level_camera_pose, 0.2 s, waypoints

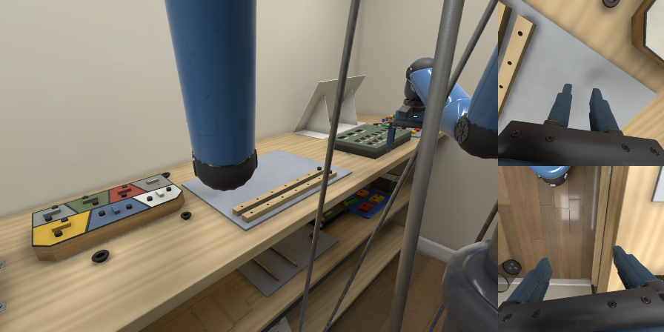R 472 276 731, 0 100 0, -78 0 62, 94. L -102 287 671, -1 100 0, -88 -1 48, 30. Base. Camera 364, -2 38 93, 100 6 0
R618569433500600500422500562094 L474572418499600500412499548030 B500500500

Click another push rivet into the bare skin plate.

L492572421500600500408500539030
